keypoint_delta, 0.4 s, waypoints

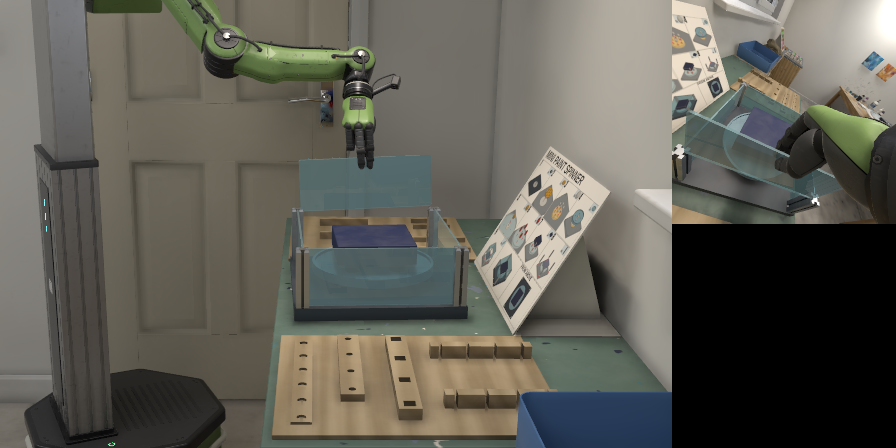R 66 390 1906, 5 100 -9, -8 -8 -99, 0, tips 15 38 124, 24 51 125, 7 54 125, -10 43 55. Base. Camera 627, 0 27 96, 100 -1 0

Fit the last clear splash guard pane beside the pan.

R502514497499499503499500502t502512496i498494498m500496498r500499501 B500500500
